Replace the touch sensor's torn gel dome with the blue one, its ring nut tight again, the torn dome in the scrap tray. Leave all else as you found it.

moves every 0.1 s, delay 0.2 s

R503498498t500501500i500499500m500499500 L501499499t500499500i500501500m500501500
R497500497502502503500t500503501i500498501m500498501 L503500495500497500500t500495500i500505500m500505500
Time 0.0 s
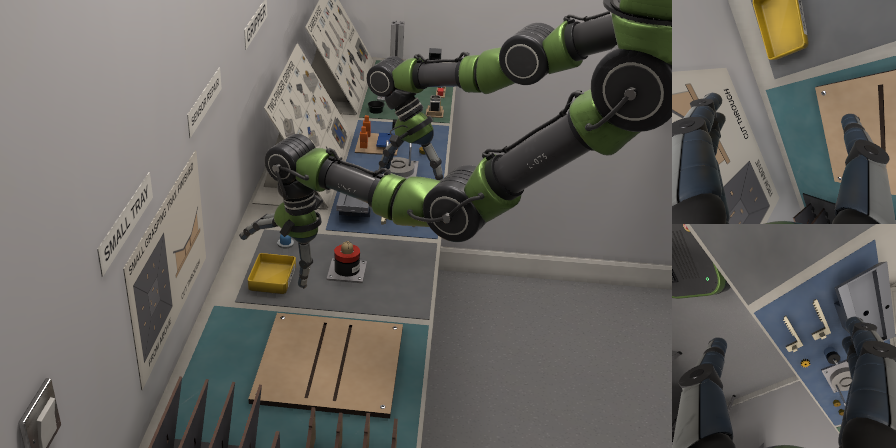C532 R542752711500600500416500554126t500425646i512574647m488574647e595665676 L469752626460588526574548452126t500575645i512426647m488426647e552690573

R487504496506506509500t500513504i500490503m500490503 L507500488499493499500t500494500i500506500m500506500
R476508492512513516500t500504500i500496500m500496500 L513502474499484498500t500494500i500503500m500503500
R467509488518521521500t500502499i500497499m500497499 L520504460499474497500t500491503i500507502m500507502
R470507474520530521500t500498497i500500498m500500498 L526505445499462497500t500497500i500504500m500504500
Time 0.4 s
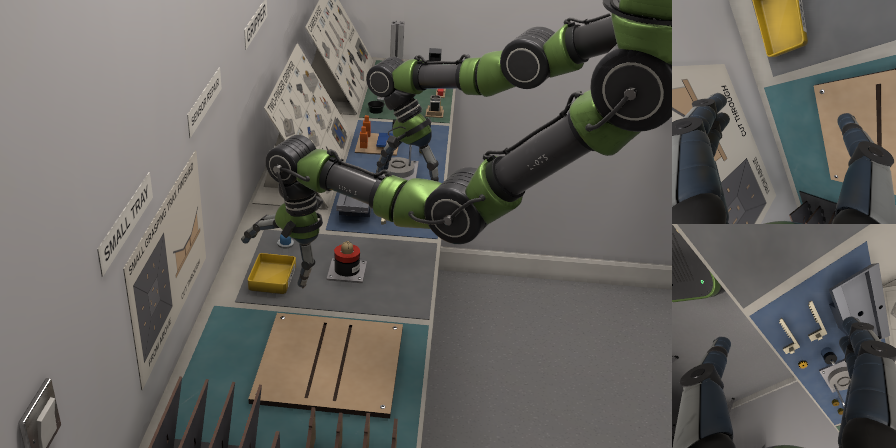C532 R538753711494600505419492558116t500433648i512567649m488567649e598672673 L470752624459588523577547457120t500569646i512432647m488432647e553691572

R482504456518538516500t500502499i500498499m500498499 L532507432499452497500t500491499i500511499m500511499
R499503433512545510500t500503499i500497499m500497499 L539508422500443496500t500493498i500509499m500509499
R514503411504551504500t500505500i500495500m500495500 L548510416500437495500t500491499i500510499m500510499
R522504393497555501500t500504500i500496500m500496500 L557511416502432493500t500489500i500511500m500511500
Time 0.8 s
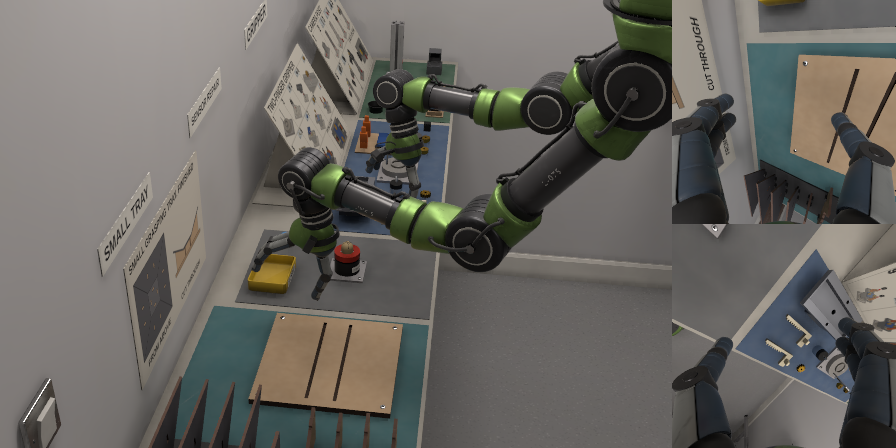C532 R530756701482594529448466578114t500434646i512565647m488565647e609690659 L479754604456590502590544496101t500560646i512442647m488442647e563701562

R525505379492557500500t500506500i500494500m500494500 L564511420504428491500t500496500i500503500m500503500
R521505372489558500500t500503500i500499500m500499500 L566511429507427489500t500487500i500510500m500510500
R516504369486558501500t500510501i500493501m500493501 L564510439510427489500t500494500i500506500m500506500
R508503374485556503500t500503500i500496500m500496500 L556508449513430490500t500488500i500512500m500512500
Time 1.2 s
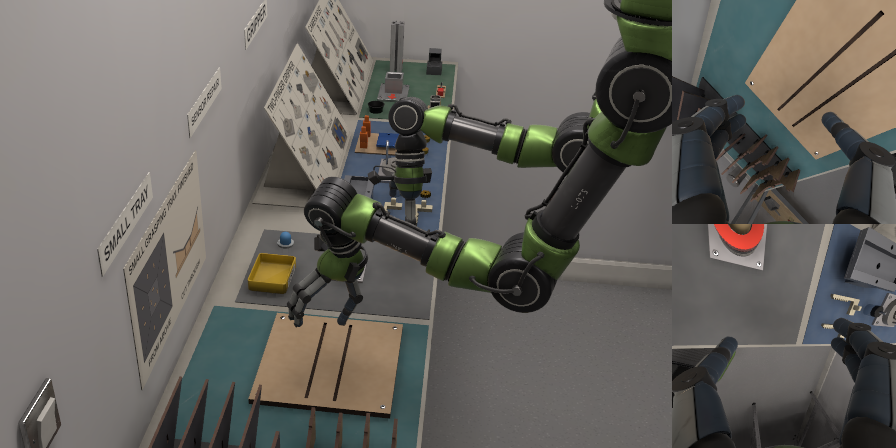C532 R537757666500595531502469595103t500440646i512560647m488560647e621702643 L497758579472593478571536560084t500551646i512450647m488450647e580710549

R500502381485553506500t500505500i500489500m500489500 L546506459515434493500t500497500i500503500m500503500
R494500396486548507500t500509499i500490499m500490499 L534504467515441495500t500489499i500508500m500508500
R490499411488542508500t500505500i500498500m500498500 L523503473514448498500t500497500i500504500m500504500
R490498432490533508500t500517499i500490500m500490500 L514501478512459499500t500495500i500511500m500511500
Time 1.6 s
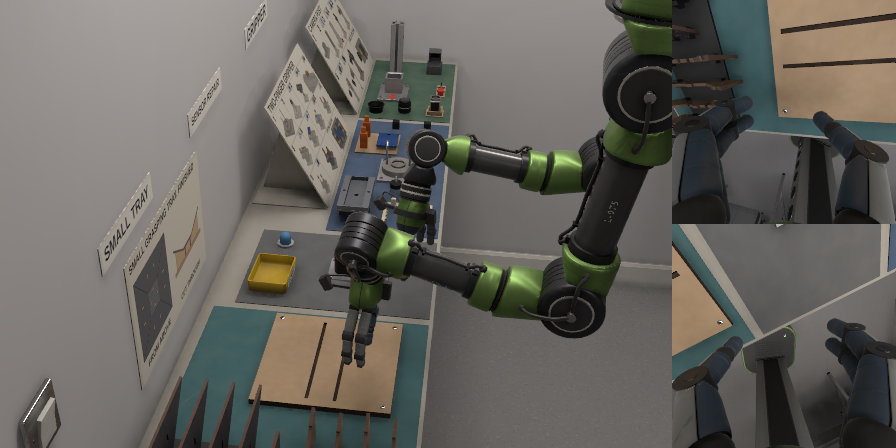C532 R538758629509598515555483581087t500447646i512550647m488550647e629707632 L513760564496598481514519597065t500541646i512459647m488459647e596714540

R491499451493525507500t500501500i500499500m500499500 L507501484509469501500t500495500i500505500m500505500
R493499470495516505500t500511500i500490500m500490500 L504500489506480501500i500505500m500505500
Rt500496500i500501500m500501500 Lt500495500i500504500m500504500
R499499494i500501500m500501500 Lt500490498i500510498m500510498
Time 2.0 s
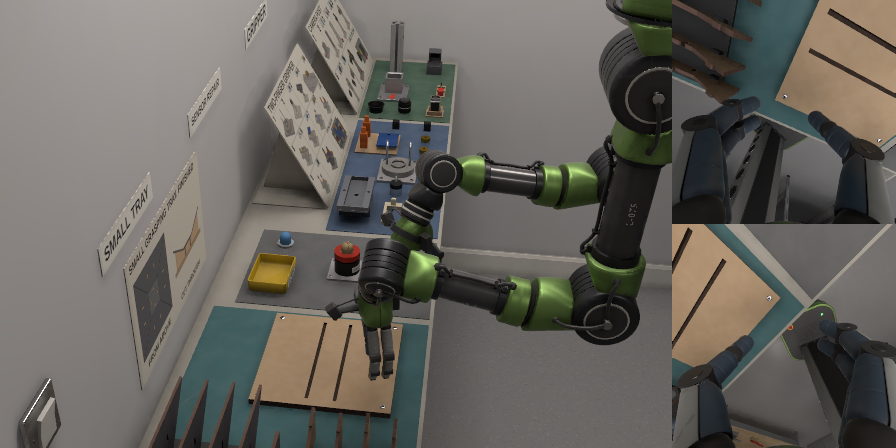C532 R535758610505600504579493561072t500456646i512545647m488545647e632708628 L516761558502600492476508597050t500534645i512467647m488467647e605714539

R501499499500501501500 Lt500498500i500502500m500502500
L501499500
hold
Li500499500m500499500
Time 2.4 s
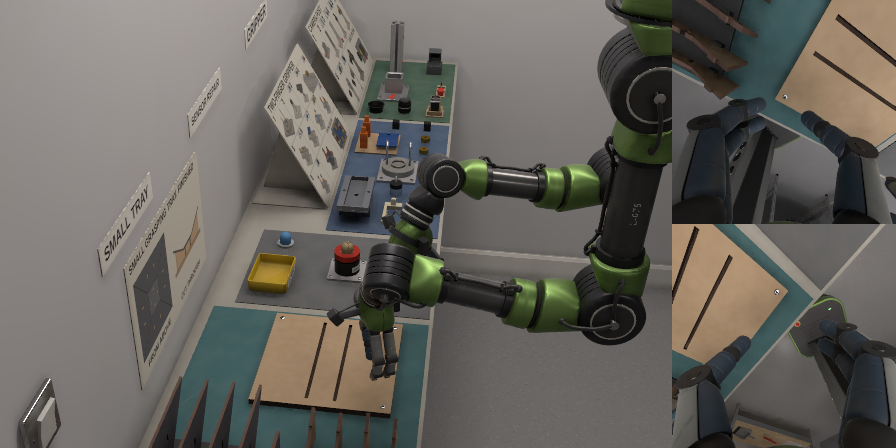C532 R534758608504600503581495559075t500453646i512546647m488546647e632708627 L516761558502600494472507596041t500529645i512471646m488471646e606714539

hold
Lt500501500
R502499500 L502498501
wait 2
R502499501 L502499500
R502499501
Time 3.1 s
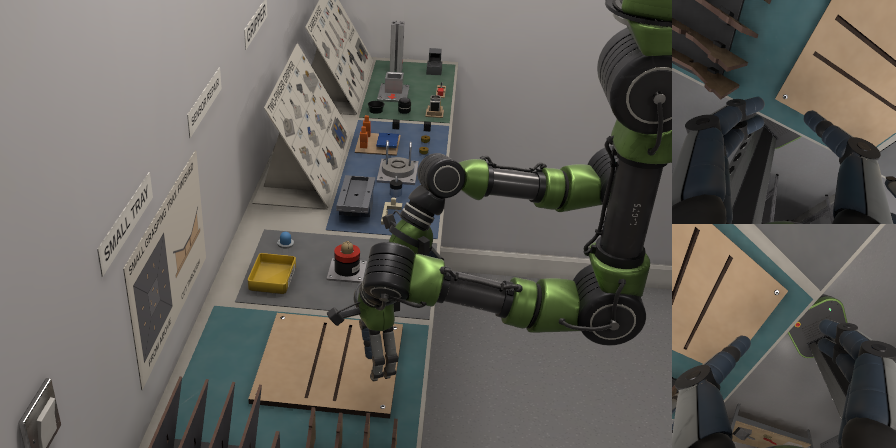C532 R535757608504600503581495559075t500453645i512546647m488546647e632708627 L516761558502600494472507596044t500531645i512470646m488470646e606714539

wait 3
B506498498
B516494496
B528489493
B538486491
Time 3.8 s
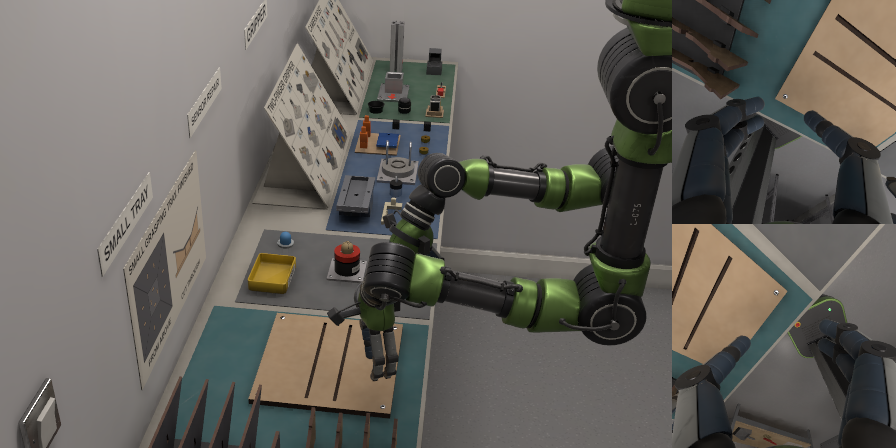C532 R534757609504600503581495559075t500453645i512546647m488546647e631708630 L516760559502600494473506596044t500531645i512470646m488470646e604714541

B546483489
B552481487
B555479486
B556479486
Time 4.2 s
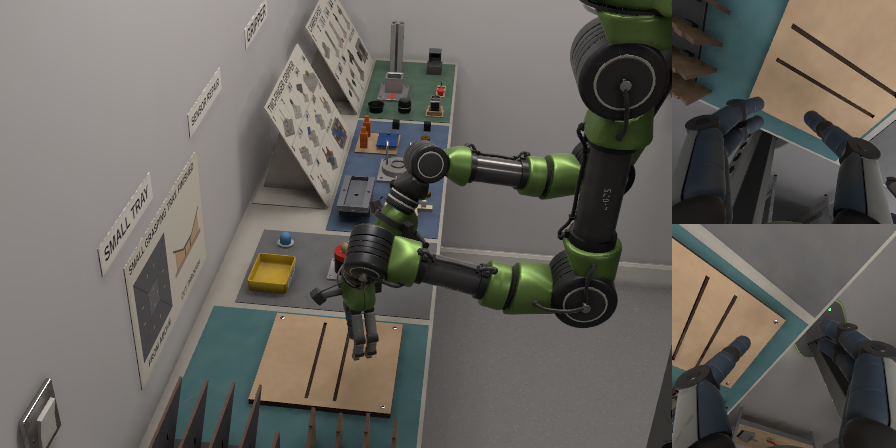C532 R525757627504600503582495556075t500453645i512546647m488546647e621708646 L505761577502600494475507597044t500531645i512470646m488470646e591714558

B554479486
B551481487
B545483488
B537486491
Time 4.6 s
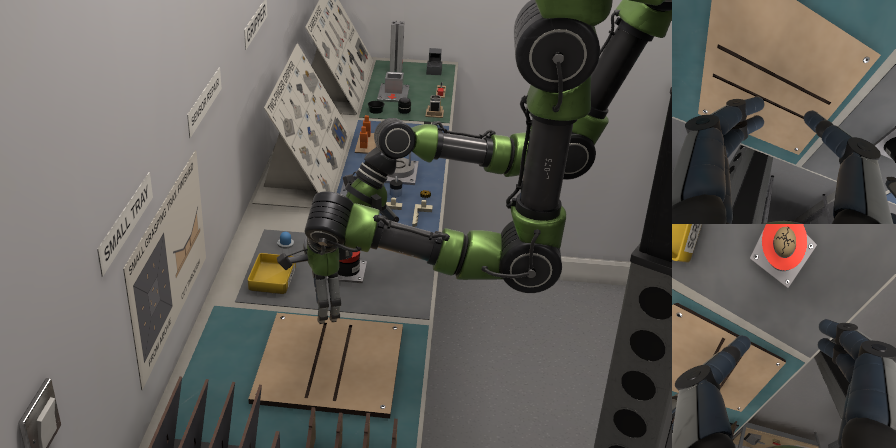C532 R512758653504600502585495553075t500453645i512546647m488546647e610708667 L490761604502600493479507598044t500531645i512470646m488470646e577714580

B527489493
B517494496
hold
hold
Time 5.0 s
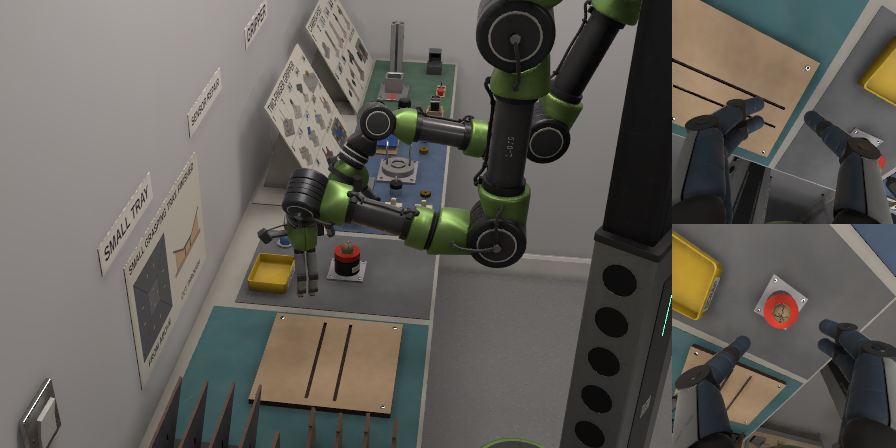C532 R505758669504600502586495551075t500453645i512546647m488546647e605708678 L482761621502600493482507598044t500531645i512470646m488470646e569714592

hold
hold
hold
hold
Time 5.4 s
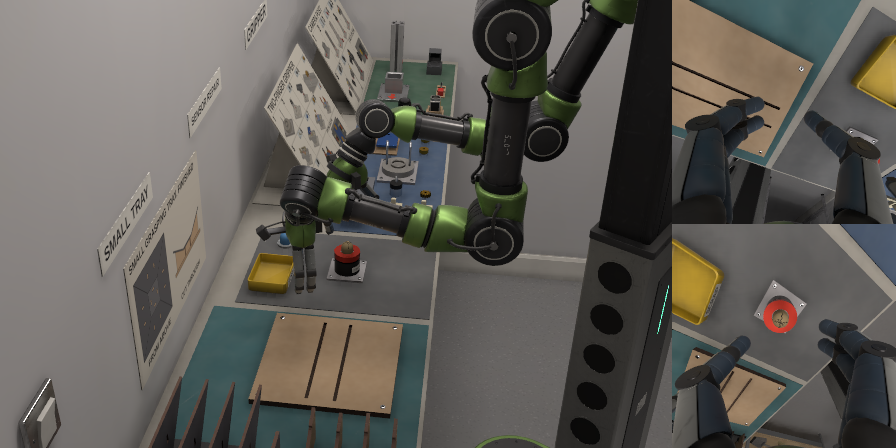C532 R505757668504600503586495551075t500453645i512546647m488546647e604708678 L482760620501600494482507598044t500531645i512470646m488470646e569714592

hold
hold
hold
hold
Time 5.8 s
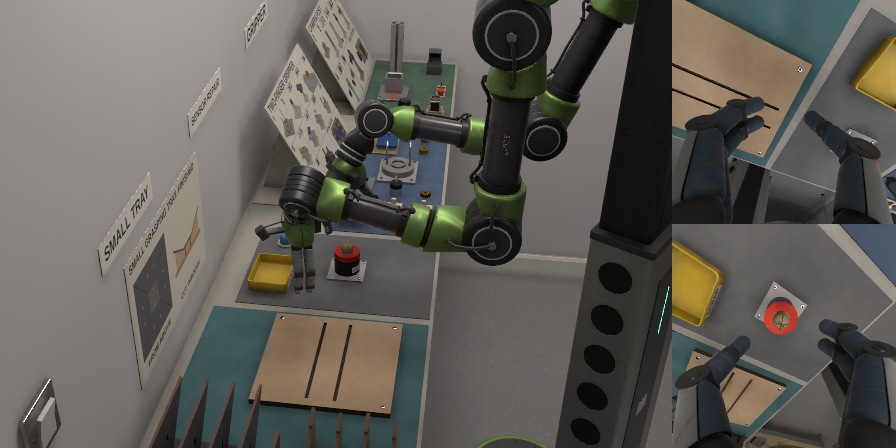C532 R505758669504600502586495551075t500453645i512546647m488546647e604708679 L481761621501600493482507598044t500531645i512470646m488470646e569714593

hold
hold
hold
R501507500500505500500
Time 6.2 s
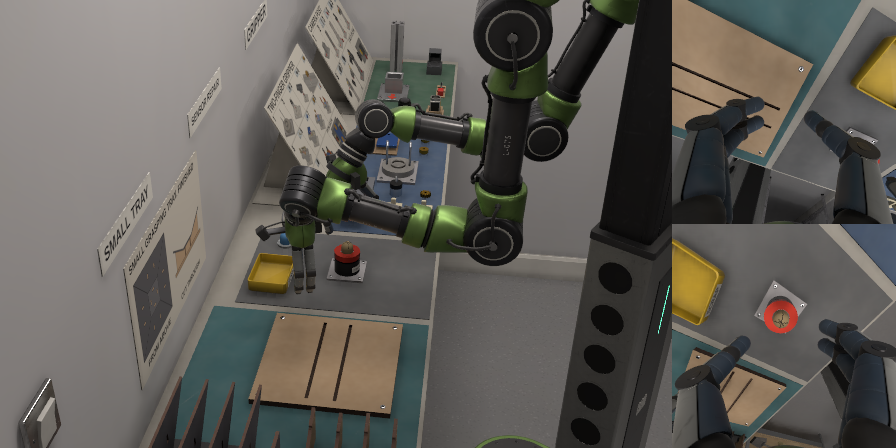C532 R505757669504600503586495551075t500453645i512546647m488546647e604708678 L482761620501600493482507598044t500531645i512470646m488470646e569714593

R501516500500510500500
R500529500500516500500t500505500i500497500m500497500
R500539500500519500500t500503500
R500544500500517501500t500506500i500496500m500496500
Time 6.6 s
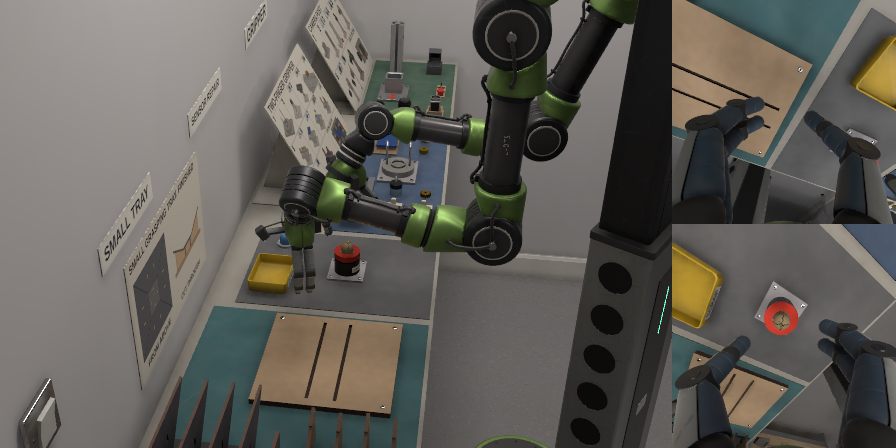C532 R505760669505600502589495546075t500453645i512546647m488546647e604708678 L482761621501600493482507598044t500531645i512470646m488470646e569714593

R500542500500512501500t500514498i500489499m500489499
R500531500500507501500t500507500i500493500m500493500
R501518500t500506500i500488500m500488500
R501508500t500499501i500495500m500495500
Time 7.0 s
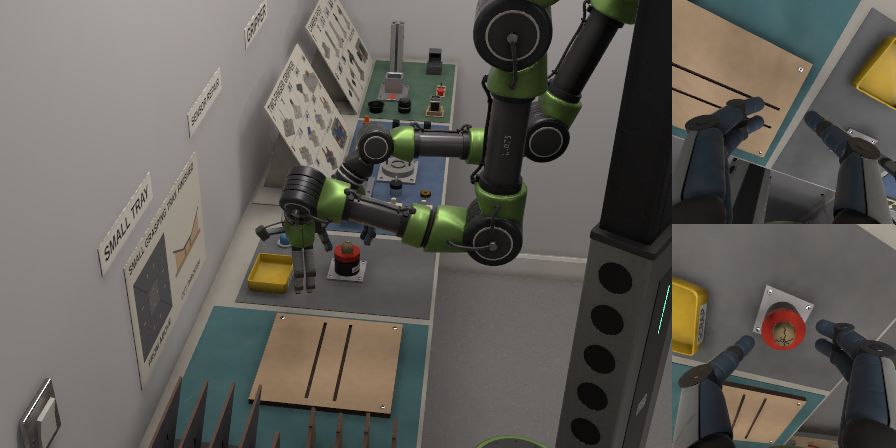C532 R504773669505600501595495530058t500464645i512538646m488538646e604708678 L482761620501600493482507598044t500531645i512470646m488470646e569714593

Ri500495500m500499500
Rt500510498i500493499m500493499
Rt500522494i500485497m500484497
R501500500t500530490i500478494m500477494
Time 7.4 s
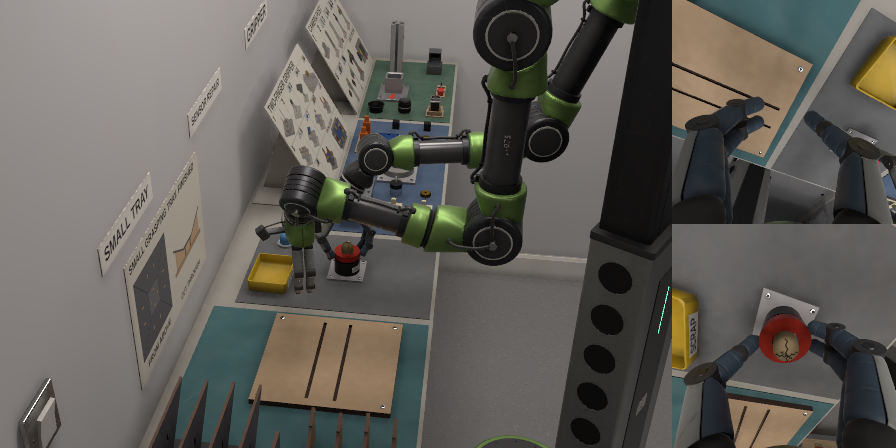C532 R504776669505600501596495528052t500464646i512533647m488534647e604708678 L482761621501600493482507598044t500531645i512470646m488470646e569714593

Ri500478494
R502499500500498500500t500528490i500476493m500476493
R502499500500485500500t500528491
R502499500500469500500i500476494m500476494
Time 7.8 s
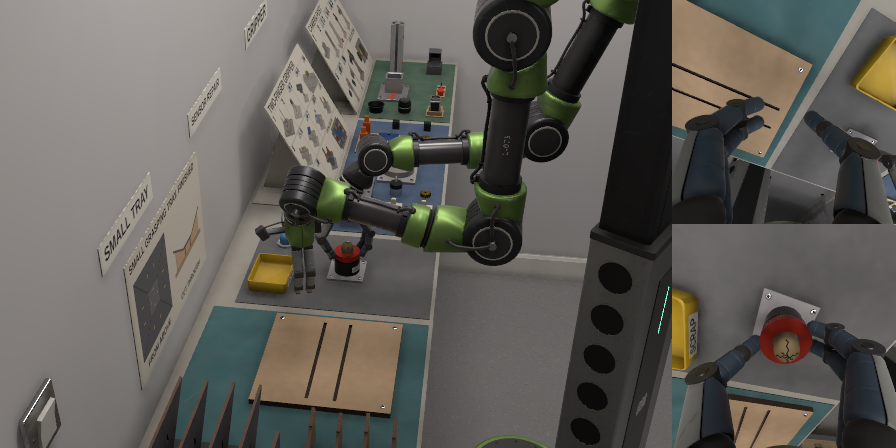C532 R504777669505600501596495528047t500468644i512532646m488533646e604708678 L482761621501600493482507598044t500531645i512470646m488470646e569714593

R501499501500450500500
R501499501500436500500
R501499501499426500500
R501499501499420501500
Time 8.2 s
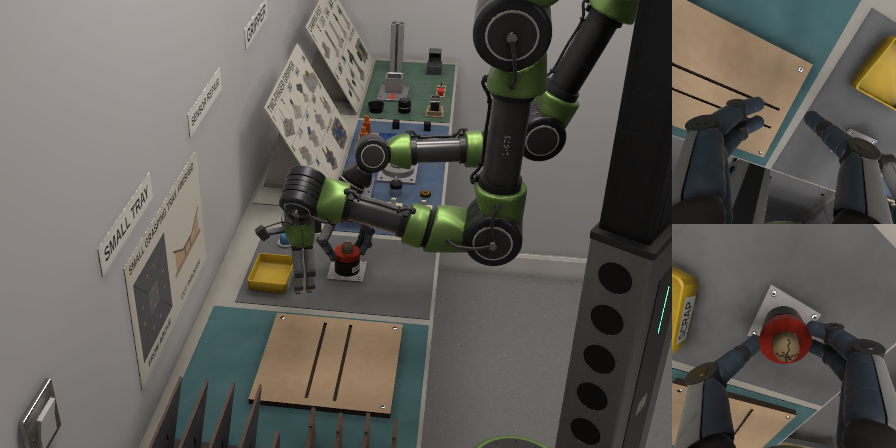C532 R504777669505600503581494558047t500468644i512532646m488532646e601707679 L482761620501600493482507598044t500531645i512470646m488470646e569714593

R501499501498418500500t500527491i500478494m500478494
R500499501498417500500
R500499501499416500500
R500499502499416499500
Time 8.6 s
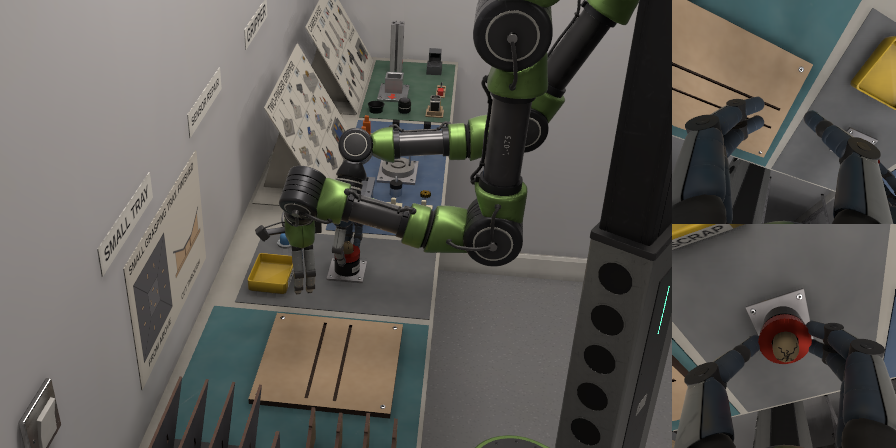C532 R504777669500600506512494599047t500467644i512531646m488532646e589701681 L482761620501600493482507598044t500531645i512470646m488470646e569714592

R500499501499416499500t500529491
R500499501500417499500
R500499501500417499500
R500499501500417499500
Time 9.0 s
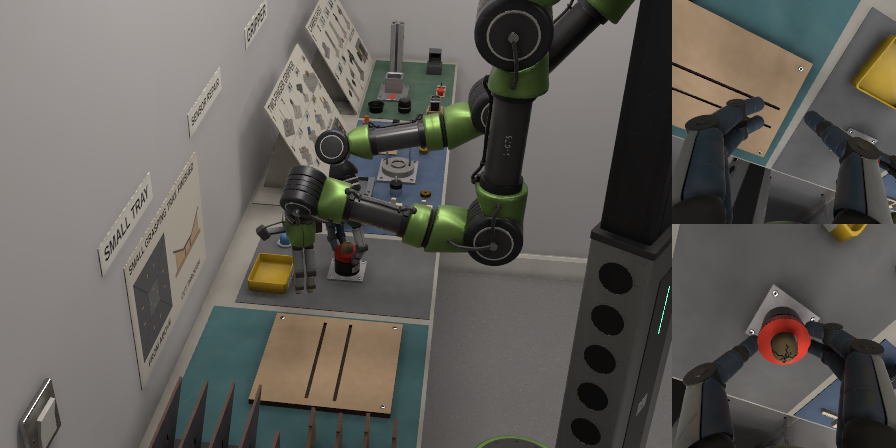C532 R504777669496600504430494572047t500466644i512530646m488531646e575691679 L482761620501600493482507598044t500531645i512470646m488470646e569714593

R499499501501416499500
R499499501501416499500
R499499501501416500500
R499499501501416500500
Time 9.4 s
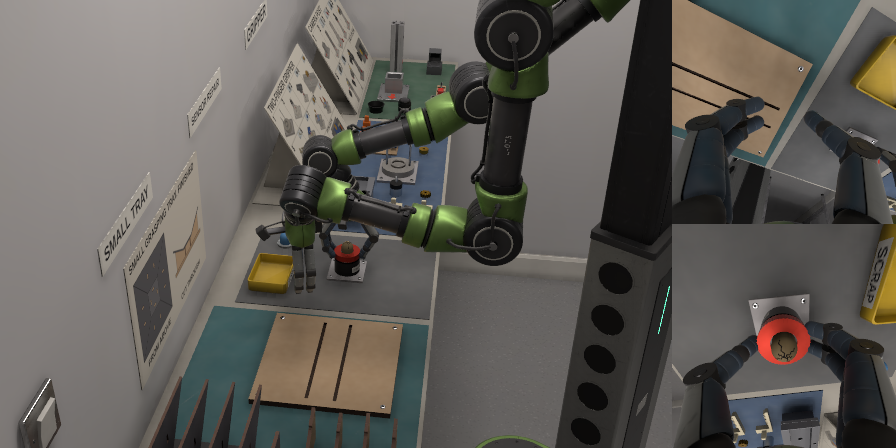C532 R504777669494600499401494492047t500466644i512530646m488530646e569685673 L482761621501600493482507598044t500531645i512470646m488470646e569714593

R499499501501416500500
R499499501502416501500
R499499500502416501500
R499499500501416502500
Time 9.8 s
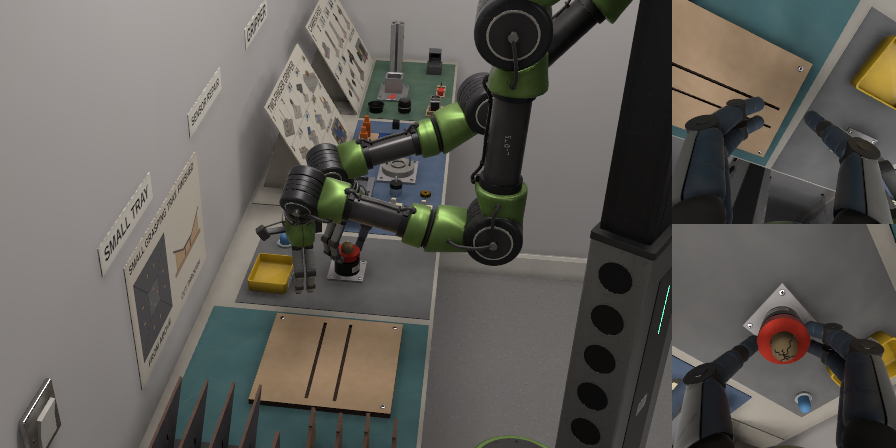C532 R505777669498600494444494417047t500466644i512530646m488530646e578693670 L482761621501600493482507598044t500531645i512470646m488470646e569714593

R499499500501416501500
R500499500501416502500
R500499500501417502500
R500499500500419502500t500526493i500482496m500482496
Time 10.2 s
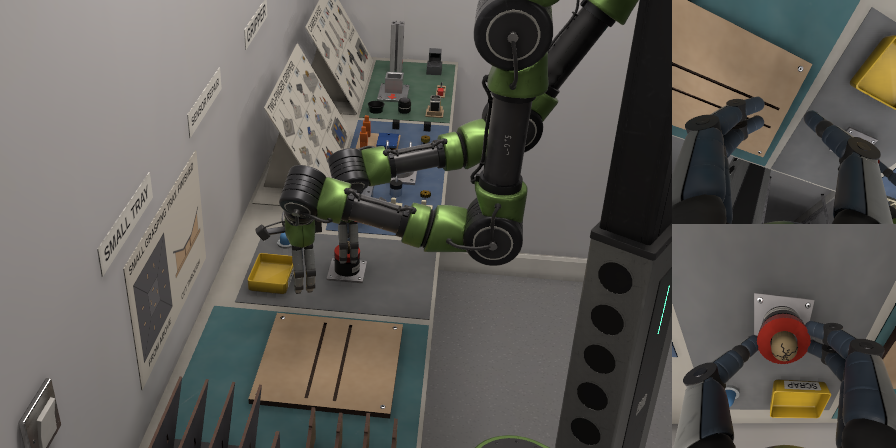C532 R505776669503600494529494404047t500466644i512530646m488530646e593703671 L482761621501600493482507598044t500531645i512470646m488470646e569714593

R500499500500427502500t500511498i500492499m500492499
R499499500500437502500t500499500i500501500m500501500
R499499500500455503500t500498500i500502500m500501500
Rt500497500i500503500m500502500
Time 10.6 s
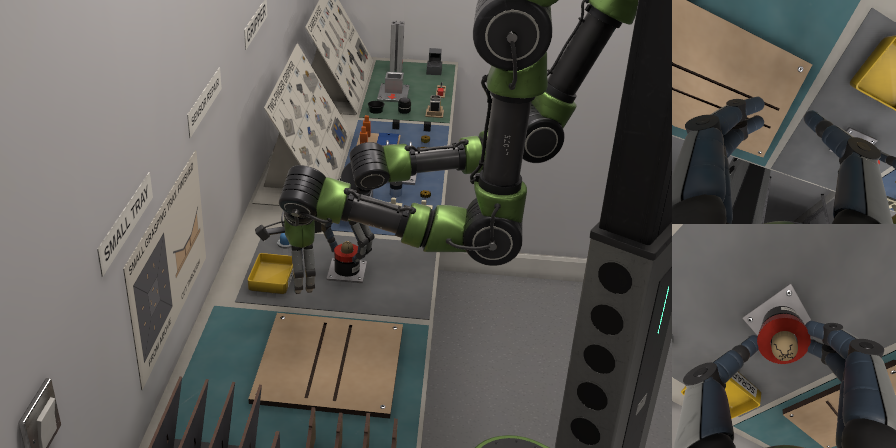C532 R504776669506600498590493457048t500466644i512531647m488531646e602708675 L482761621501600493482507598044t500531645i512470646m488470646e569714593

Rt500496500i500503500m500503500
Rt500493501i500508500m500509500
Rt500495501i500509500m500510500
Ri500506500m500507500
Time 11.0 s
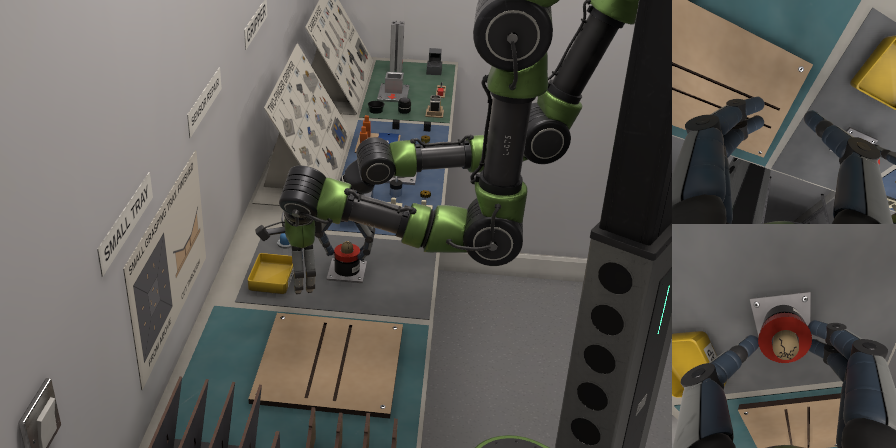C532 R504776669505600500599495486056t500462645i512535647m488535646e604708676 L482761620501600493482507598044t500531645i512470646m488470646e569714592

Rt500499500i500502500m500502500
R502499500500512500500
R502499500500527500500
R501499500500546499500
